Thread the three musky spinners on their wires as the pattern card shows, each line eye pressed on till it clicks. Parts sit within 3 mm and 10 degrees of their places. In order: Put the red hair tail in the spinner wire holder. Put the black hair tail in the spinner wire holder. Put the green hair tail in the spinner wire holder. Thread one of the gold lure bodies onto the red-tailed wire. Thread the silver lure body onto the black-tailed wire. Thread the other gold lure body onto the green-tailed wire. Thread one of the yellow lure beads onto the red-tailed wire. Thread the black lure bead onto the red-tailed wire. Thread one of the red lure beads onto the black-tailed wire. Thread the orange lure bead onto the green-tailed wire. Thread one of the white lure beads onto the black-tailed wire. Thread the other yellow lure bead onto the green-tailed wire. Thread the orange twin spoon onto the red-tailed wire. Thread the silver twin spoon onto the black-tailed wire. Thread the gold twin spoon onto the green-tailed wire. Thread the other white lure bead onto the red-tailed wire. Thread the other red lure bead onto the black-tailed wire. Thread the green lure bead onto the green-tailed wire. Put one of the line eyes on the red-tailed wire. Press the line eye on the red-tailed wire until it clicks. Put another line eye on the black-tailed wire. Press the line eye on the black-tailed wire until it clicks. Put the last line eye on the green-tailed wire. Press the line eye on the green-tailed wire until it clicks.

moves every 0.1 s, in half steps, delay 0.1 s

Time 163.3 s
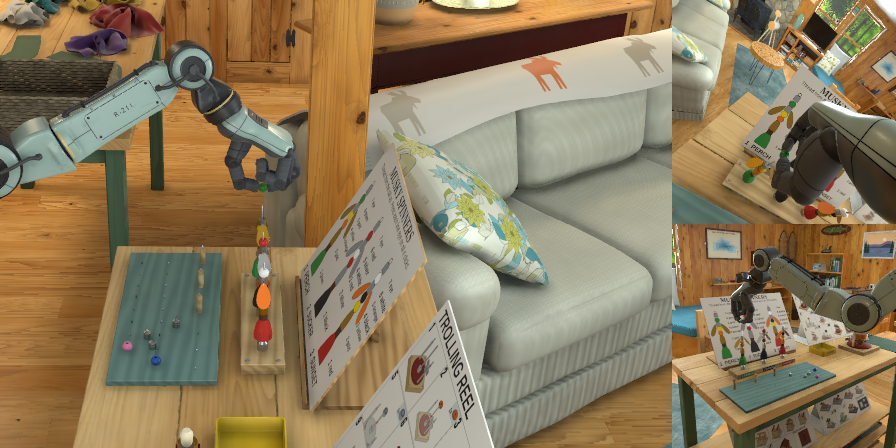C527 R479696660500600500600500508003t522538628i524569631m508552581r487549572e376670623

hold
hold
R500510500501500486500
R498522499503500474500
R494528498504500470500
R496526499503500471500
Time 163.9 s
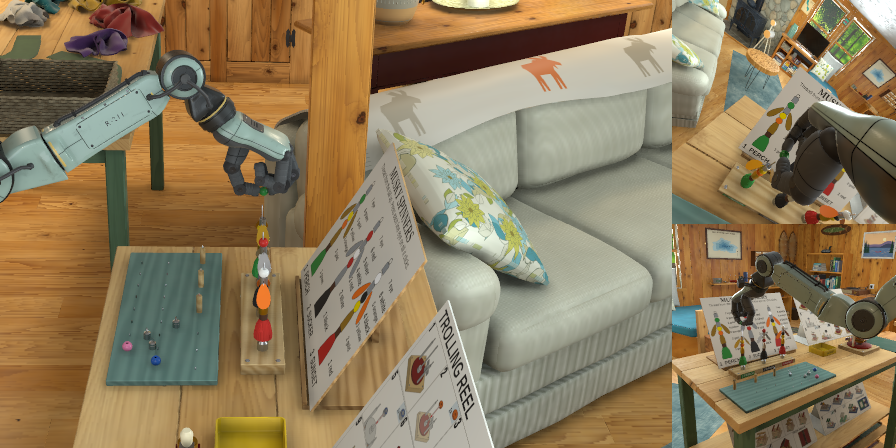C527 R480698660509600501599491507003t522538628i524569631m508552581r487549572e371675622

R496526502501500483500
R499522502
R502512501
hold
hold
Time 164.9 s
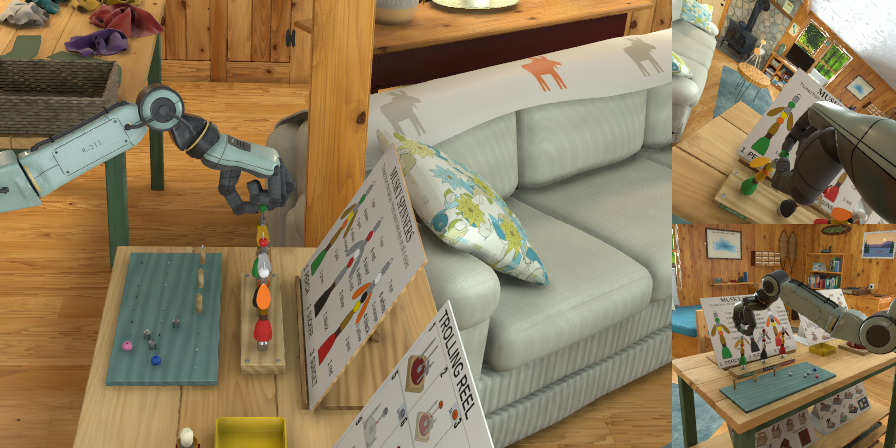C527 R480707660522597502597478507003t522538629i524569631m508552581r487549572e362682619

R500510500
Rt500499500i500501500
Rt500499500i500501500
Rt500496500i499503500
Rt500494500i499508499m500500503r500500502
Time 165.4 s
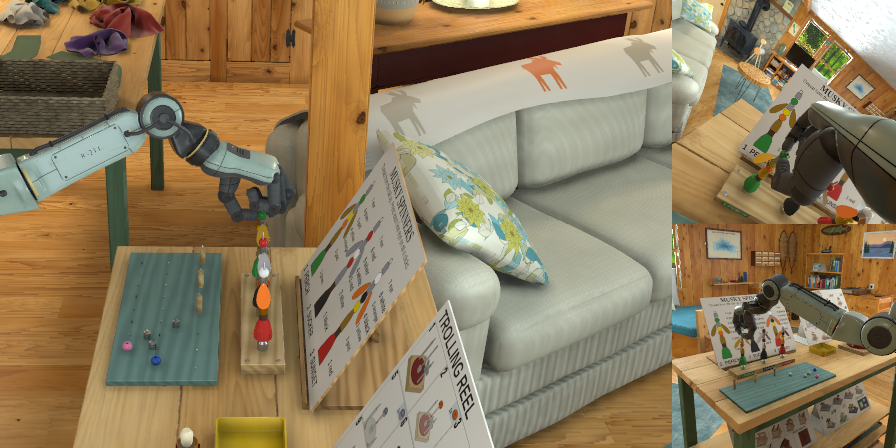C527 R480709660522597502597478507006t522537629i524571631m508552581r487549572e362682619

Rt500496500m500500505r500499505
Rt500499500m500500506r500499506
R500498500t501502500i500502500m499500505
R500490500r500500503
R500480500t500501500m500500502
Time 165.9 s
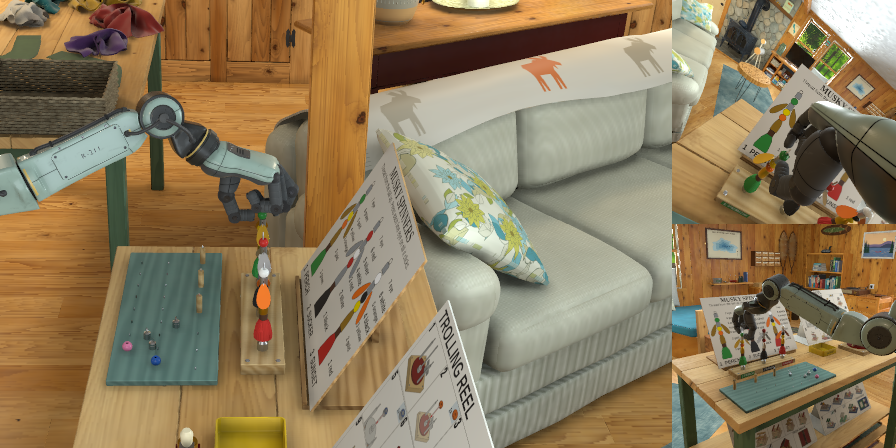C527 R480708660522597502597478507013t522533629i523578630m508552587r487548578e362682619

R500468500
R500460500
R500466500
R500478500
R500490500
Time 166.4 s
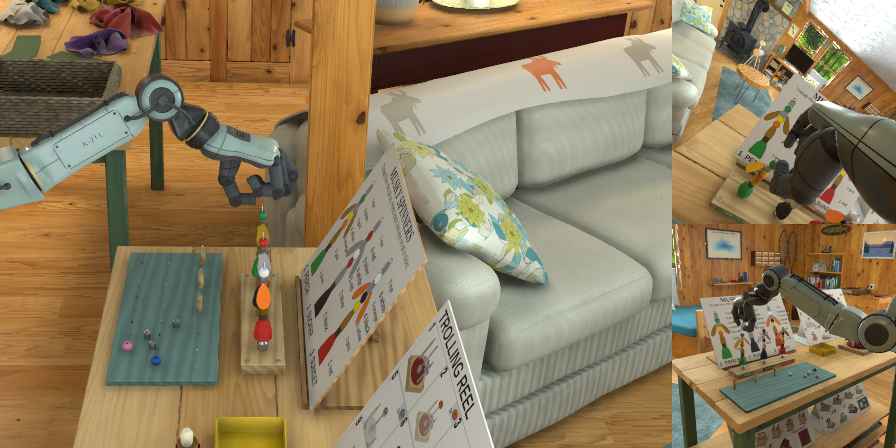C527 R480700660522597502597477507013t522534629i523579630m508552589r487548580e364681620

hold
hold
Rt500500502i499502503
Rt501492510i498511512
Rt501478519i496528519
Rt501466518i497537515
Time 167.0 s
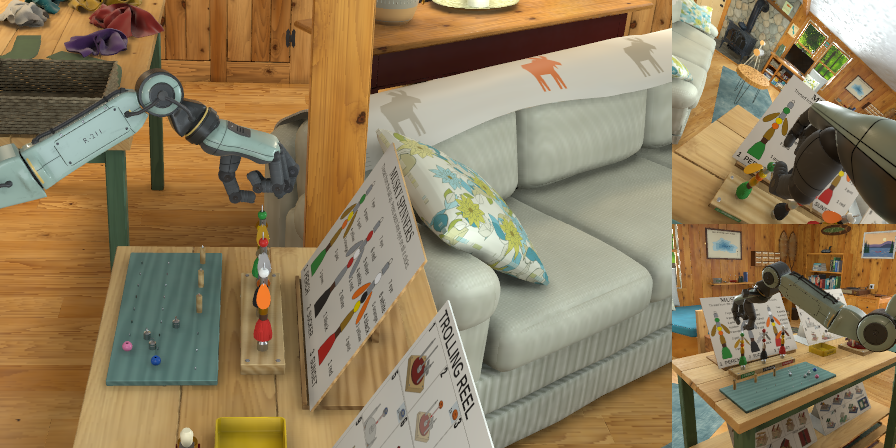C527 R480699660522597502597478507027t523525639i521591643m508552589r487548580e364681620

Rt498465509i499532505
Rt498475501i501516500
Rt497488499i500508499
Rt498494498
hold
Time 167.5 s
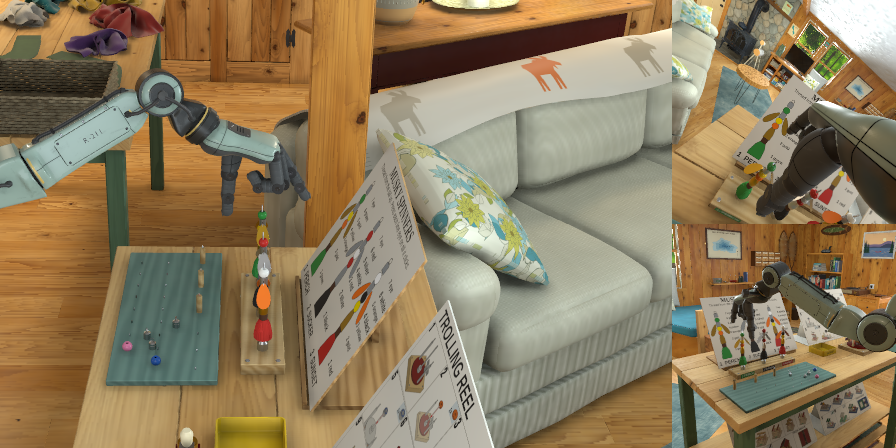C527 R480699660522597502597478507080t520489648i520624649m508552589r487548580e364681620

hold
Rt500499500
hold
Rt500504501i500499500
R492502491500498500500t500511501i500495501
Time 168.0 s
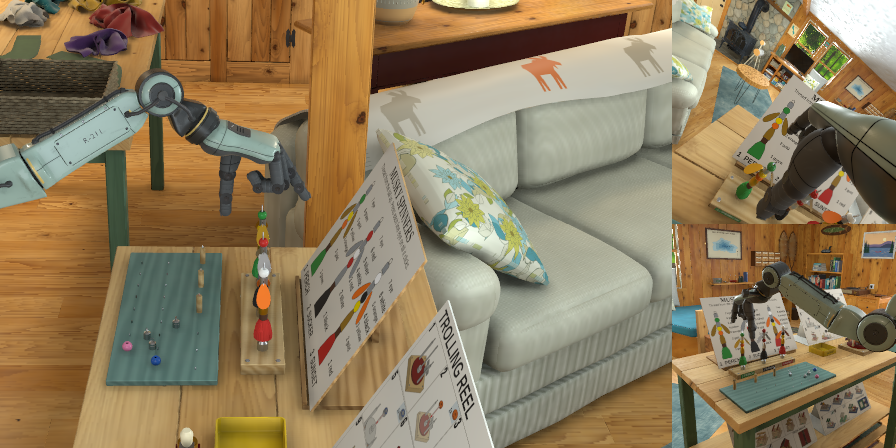C527 R480699660522597502597478507081t520488648i519623649m508552589r487548580e364681620

R482506478500494500500t500513501i500493501
R467514461500488503500t500513501i500493500
R453522444499480507500t500511500i500495499
R444528432500474510500t500511500
R441534429500470513500t500511500i500495499
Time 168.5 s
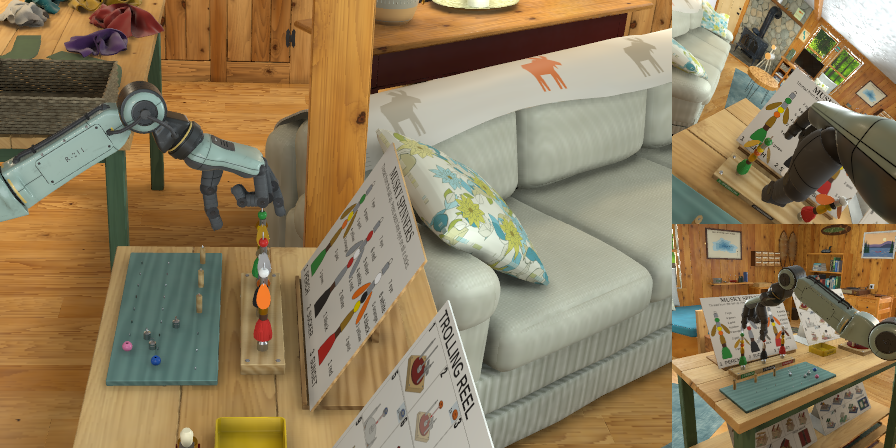C527 R470704648518598505596481521055t520507649i520610651m508552589r487548580e356688611

R441538429497468513500t500512500i500493499
R441542429497468513500t500511500i500490500
R443546431497470513500t500509500i500490500
R444548429496472512500t500508500i500489500
R446548430496474512500t500508500i500489500
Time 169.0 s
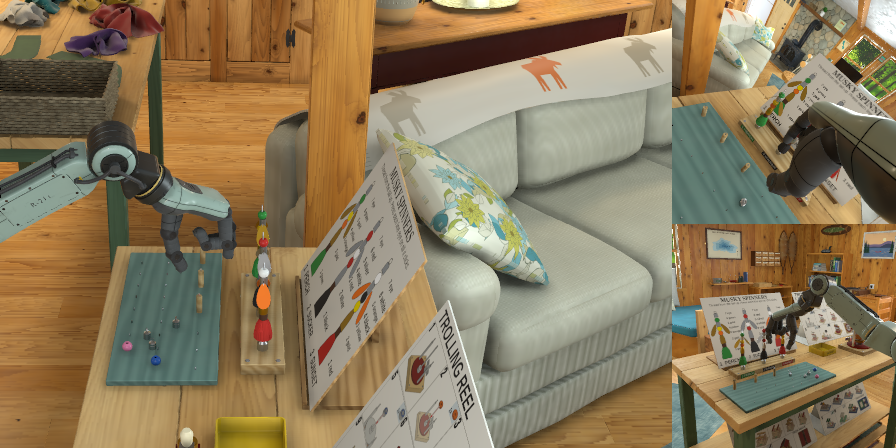C527 R453715629506600505587492548033t520522649i520596650m508552589r487548580e346693599

R447550432497476510500t500508500i500489500
R452548438497480507500t499507500i500489500
R459542446497486507500t500502500i500495500
R467534458498490506500t500503500i500495500
R477524471497494503500t500502499i500496499r500500499
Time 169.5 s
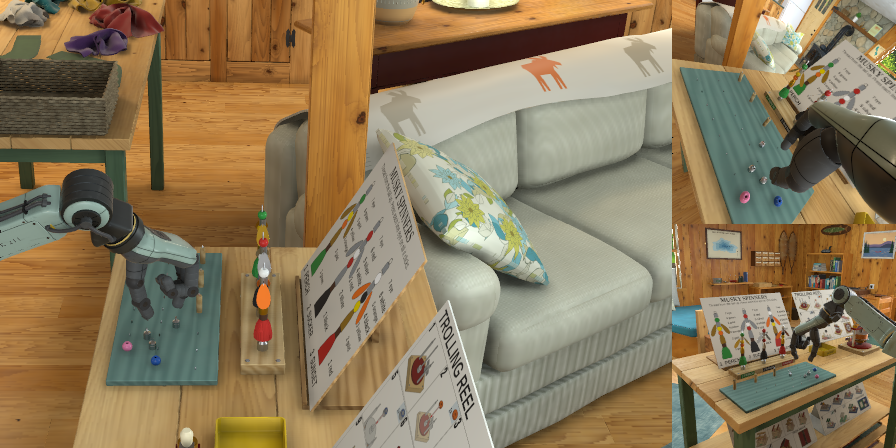C527 R441727613499600503578498562019t519530649i520584650m508552589r487548580e339696594

R487514484499496502500t500499500i500499500r499500500
R497504495t500501500i500499500r499500500
R498502499499500502500t500504500i500496500m500500498r500500499
R500500500t500501500i500498500m500500501r501500500
hold
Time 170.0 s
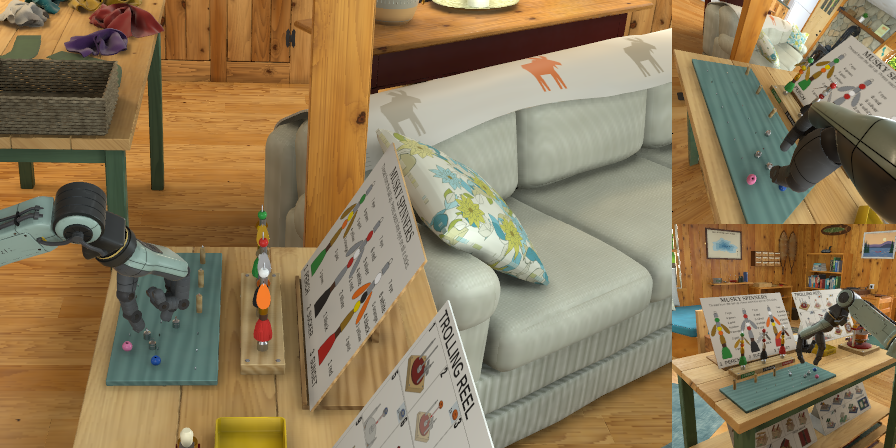C527 R439729611498600502577500564014t520533649i520580650m508552588r486548579e337697593

Rt500504499i500497499m499500500r500500499
Rt500502500i500498500m499500500r500500501
Ri500498500r499500500
Rt500502500i500497500m500500497r500500498
Rt500500501i500499500m500501501r500500501
Rt500499500i500501500r500500501
Rt500499500i500501500
hold
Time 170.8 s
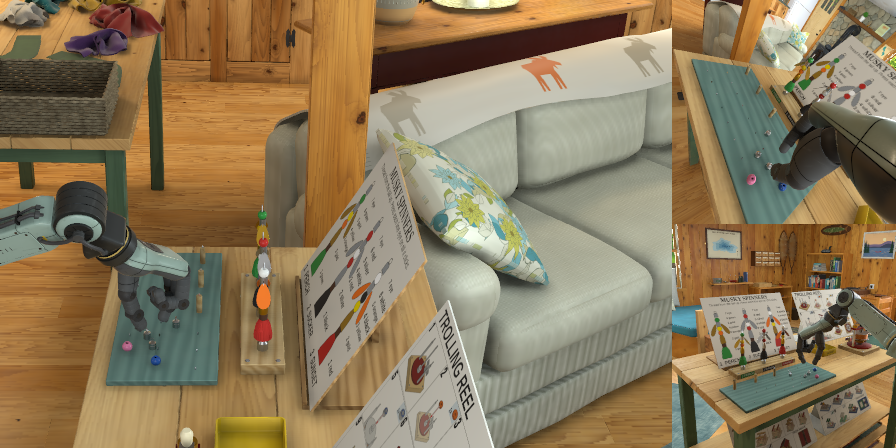C527 R439729611498600502577500563012t519534649i521578650m508553590r486548580e337696593

hold
R500520500
R500538500
R500544500
R499540502t500501500
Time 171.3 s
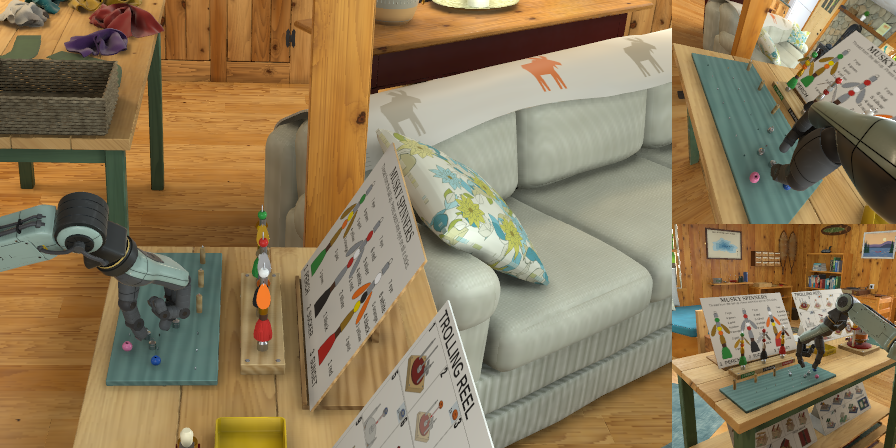C527 R439735611498600502577500564012t520534649i521578650m508553590r486548580e336697593

R497530500t500505500i500496500
R500516500
R500506500t500504500
R500504500t500504500i501496500
R500506500t500505500i501495500
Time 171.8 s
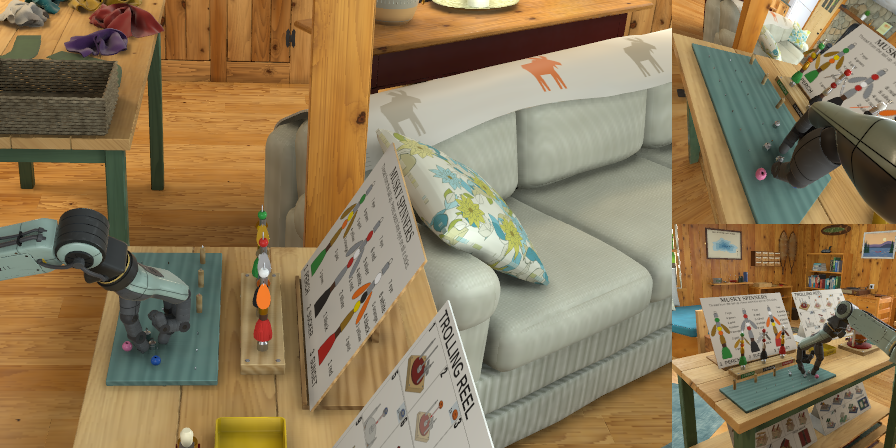C527 R439739611499600502577500564007t520538649i521575650m508553590r486548580e335697594

hold
R500508500t499507500i500494500
Rt500507499i500495500
Rt499508499i500495500
Rt499505499i500498500
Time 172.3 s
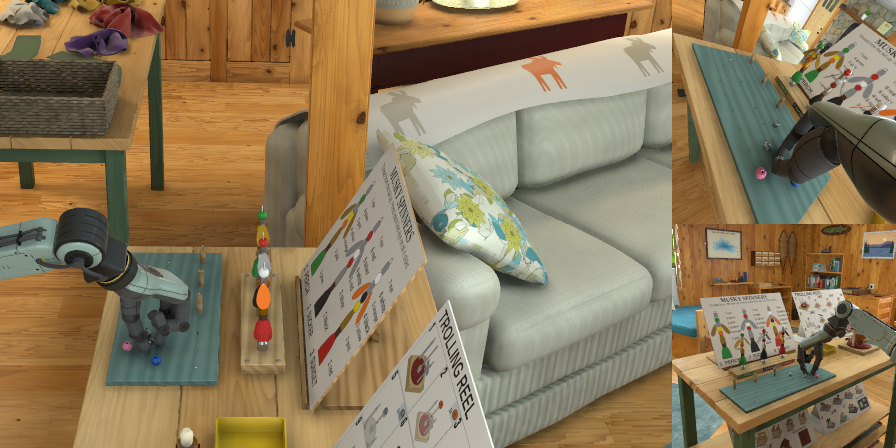C527 R439739611498600502577500563001t520540650i521568651m508553590r486548580e335697594

Rt500508498i501496499m500500498r500500498
Ri501496498m500499496r500500497
Rt500510497i501495498r500500496
R502504501m500500496r500500496
R502498501
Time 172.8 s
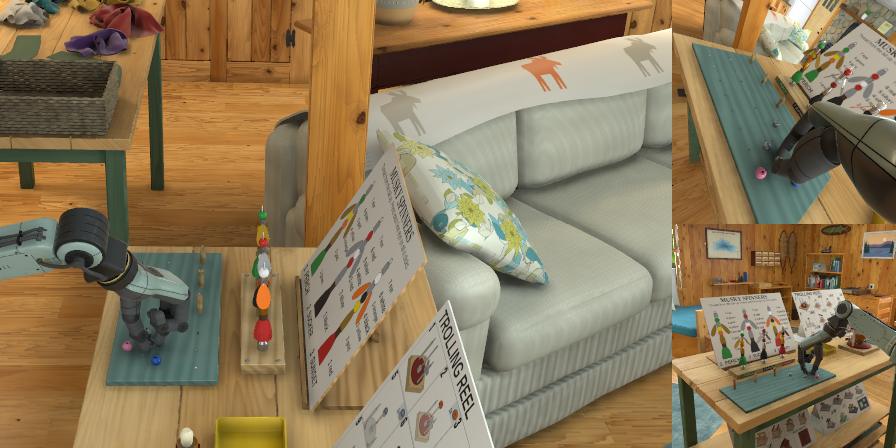C527 R439739611498600502577500564000t520541650i522567650m508552586r486549576e335697594

R502490501t500509498m500500497r500501498
R500484500
R498478499500502500500
R503470500500504500500
R514456501500510500500
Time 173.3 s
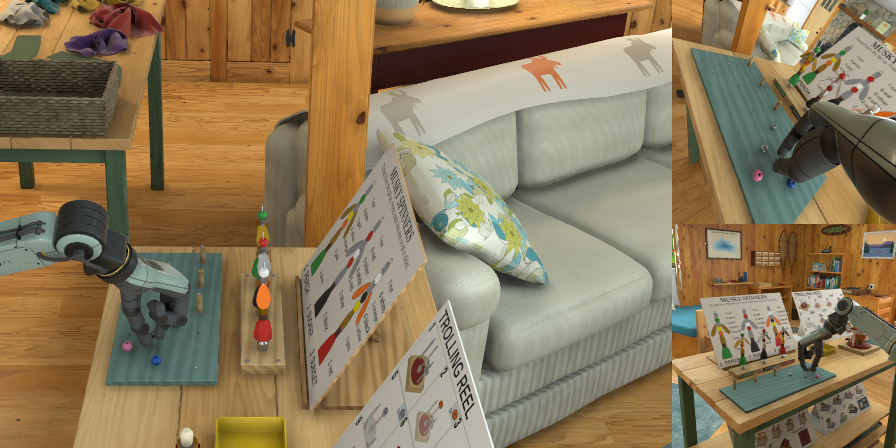C527 R439735611498600502578500563000t519543649i522569651m508552583r486549574e336697594

R528444500500518500500t502506498
R547434499500526500500
R561426498500532500500
R565428499500534500500
R565434499500534500500
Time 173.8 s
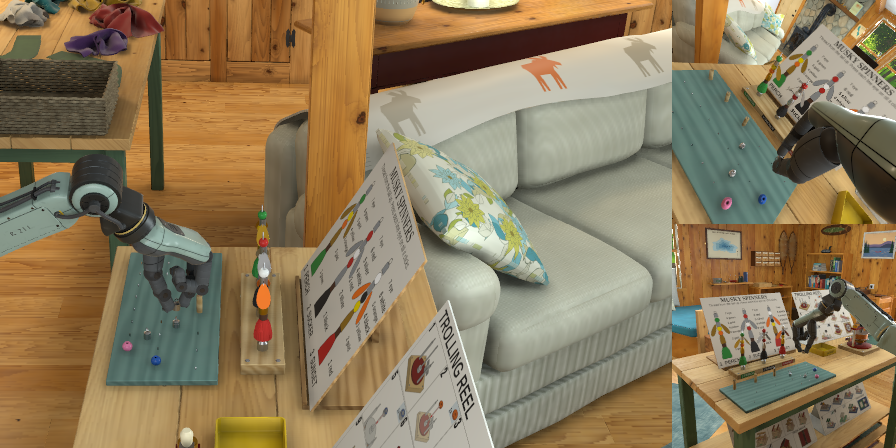C527 R452716611499600503591500541000t520543649i522569651m508552583r486549574e348693595

R562436499500536500500
R562434499500536500500
R562436499498534499500
R565440499498534499500
R567446500498534499500
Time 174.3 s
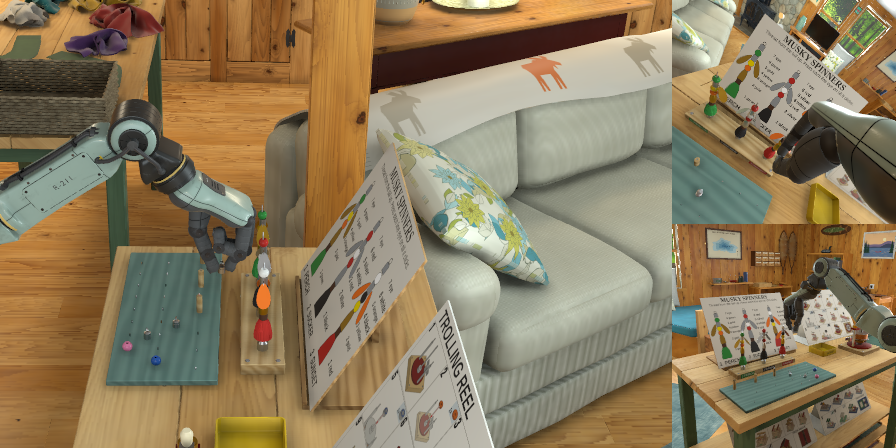C527 R470699610499600503600501508000t520543649i522569651m508552583r486549574e365683598

R566452502498530499500
R553468504498522499500
R537480502500512497500
R518492499500506497500
hold
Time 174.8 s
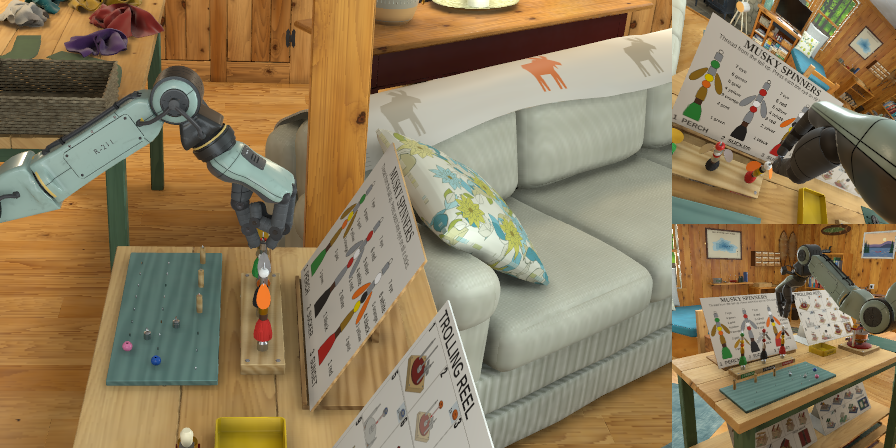C527 R482691611500600503600500490000t520543649i522569651m508552583r486549574e376675601

hold
R499500502
hold
hold
hold
R500512500
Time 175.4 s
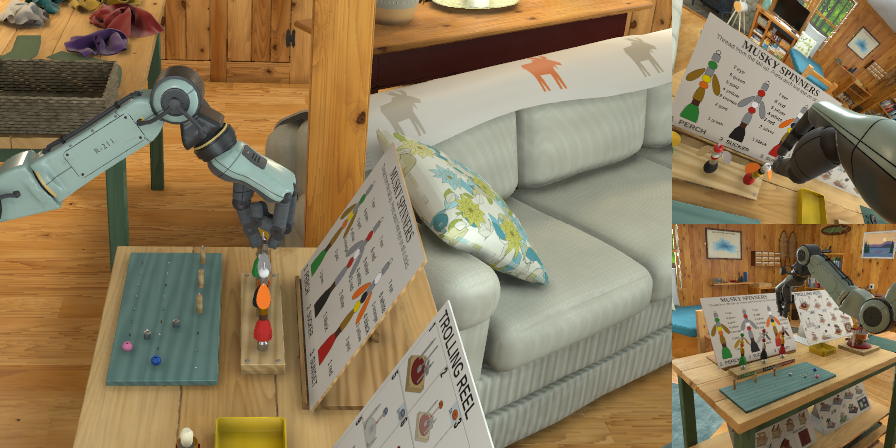C527 R483691611501600503599500490000t520543649i522569651m508552583r486549574e376675601

R500524500
R499528502
R499526502t501505499i500495499
R500522500t500502500i500498500
R501516498t500499500i500501500
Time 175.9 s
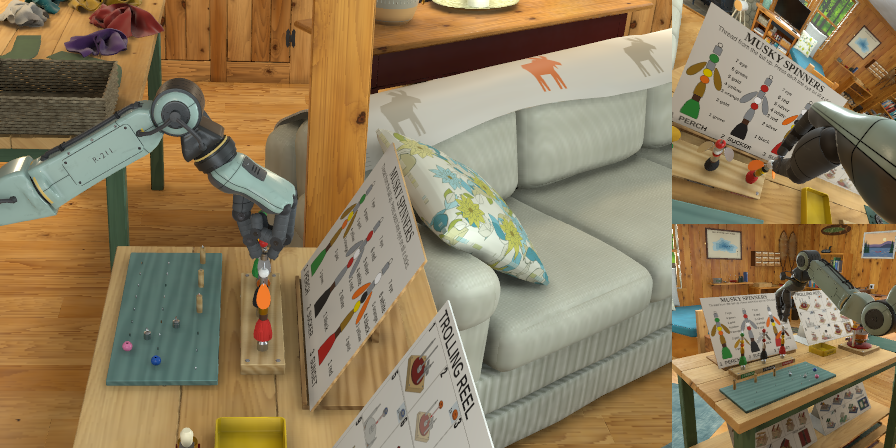C527 R482697611500600503599500490000t520543649i521569651m508552583r486549574e374677601

R500508500
Rt500499499
Rt500499500i500501500
Rt501497500i500503500
Rt500496500i499506499m500500502r500500502
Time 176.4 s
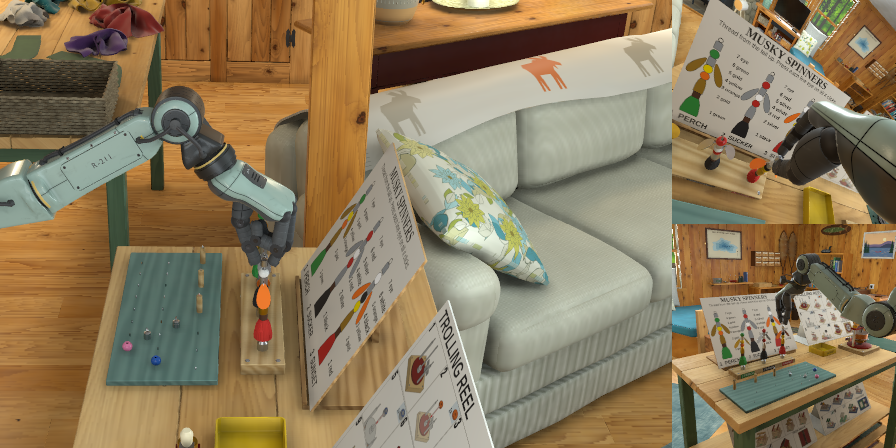C527 R483699611501600503599500490001t519541649i522570651m508552583r486549574e373677601

Rt500497500i499504500m500500503r500499504
Rt500499500r500499505
Rm500500503
R500492500502502501500m500500503r500500502
R498486499502504501500t500504499i501496499m500500504r500500501
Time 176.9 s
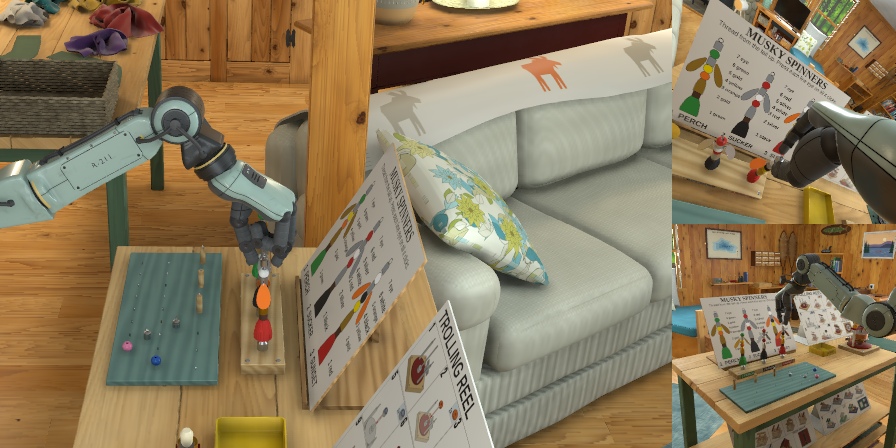C527 R482699611501600503599500489007t520537649i521575651m508552587r486548579e374677601

R498488499500504500500t500507500i501493500r500500501
hold
Ri500495500
Rt500505500i501493500
Rt500506500i501494500
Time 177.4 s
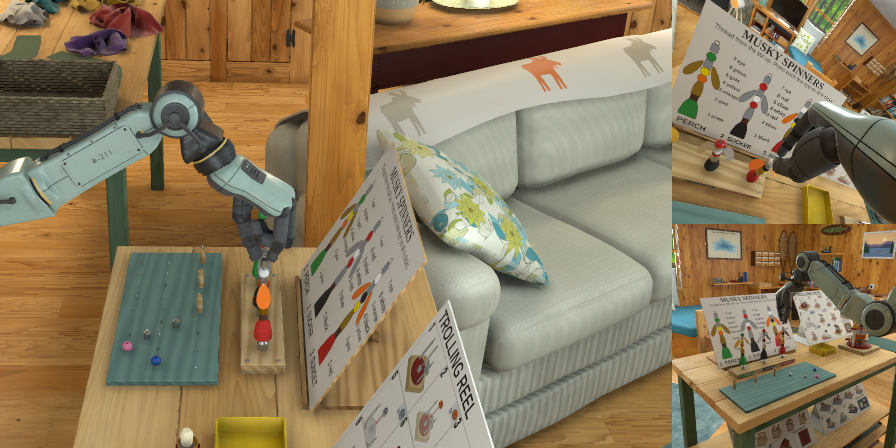C527 R482697611500600503599500487000t520544649i522568651m508552590r486548580e374676601

Rt500504499i501498499
Rt500505498i500495498m500500498r500500499
Rt500506497i500495497m500500496r500500496
Rt500506498i500497499
R500500500t501505498m500500496r500500496
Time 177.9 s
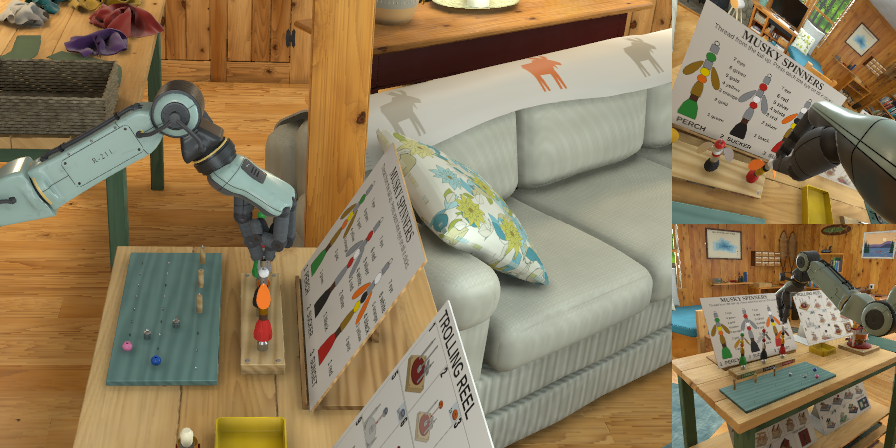C527 R482697611500600503599500487000t520546649i522565651m508552587r486549577e374676601

Rm500500497r500501497
R500500500i501495498m500500497
Rt500503499
R500504500
R497508500
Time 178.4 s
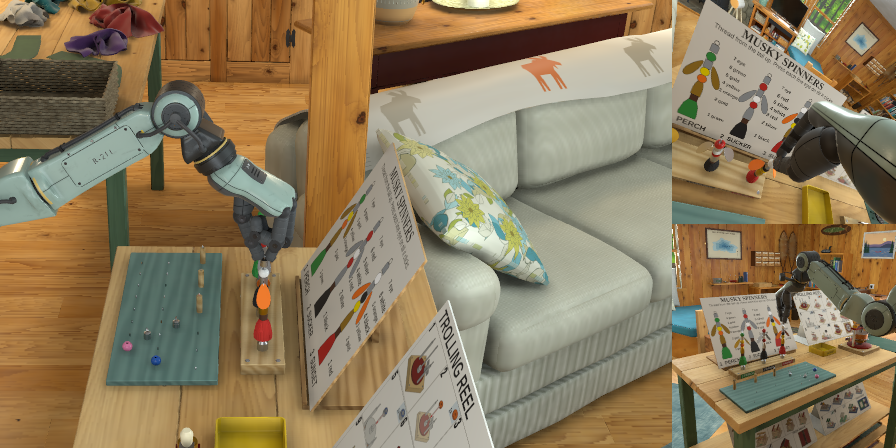C527 R483697611500600503599500487000t520546648i522565651m508552583r486550574e374676601

R497510500
R497512500
R497514500
Rt501504499m500501499r500500499
R497518500t501505499i501495498m500501498
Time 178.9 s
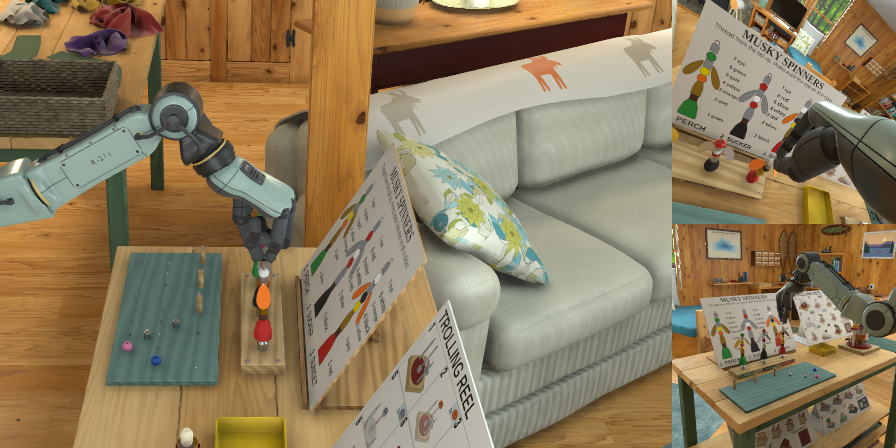C527 R482697611501600503599499487000t520546648i522565650m508552583r486550574e373677601

R499522502r500500498
R497526500
R497528500m500500499r500501499
hold
R499526502
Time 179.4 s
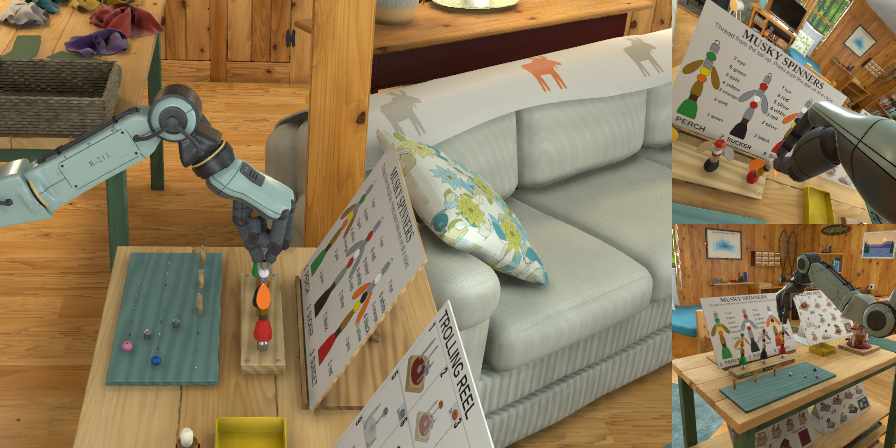C527 R482698611502600504599498487000t520546648i522566650m508553581r486550571e373677601

R499516502
R497506500
R499498502
R499492502
R497492500t500505499
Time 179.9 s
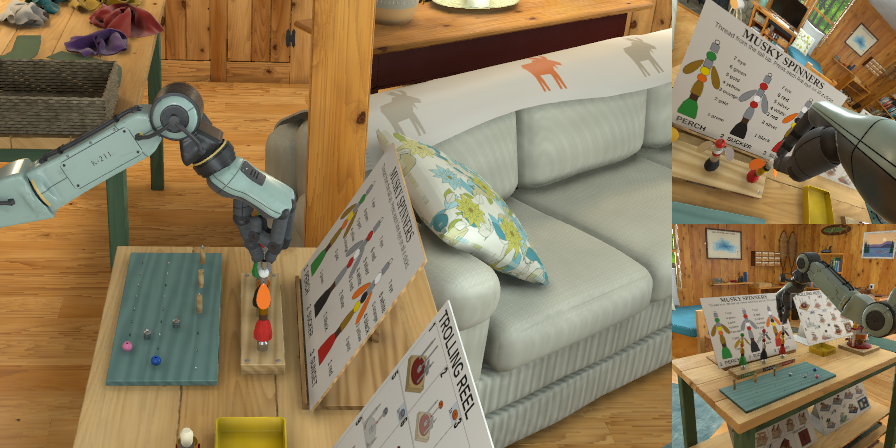C527 R482697611501600503599500487000t520546649i522566650m508553580r486550571e374677601

Rt500503499i500496499
Rt500501500i500498500
Rt500498500i500500499
Ri500500499
Rt500498500i500501499
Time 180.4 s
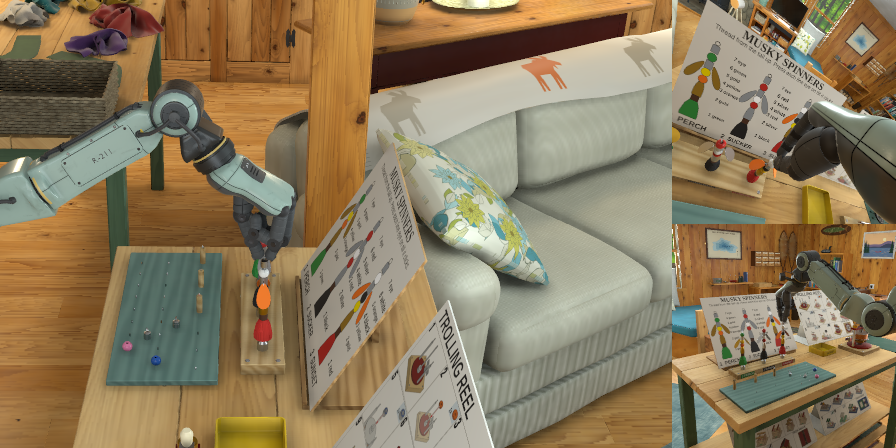C527 R482697611500600503599500487000t520547649i522567651m508553580r486550571e374676601

R500500500t500498500i500501500
Rt500496500i500503500
Rt500493500i499508500m500500502r500499502
Rt500490500i499510500m500499506r500498505
Rr500499506
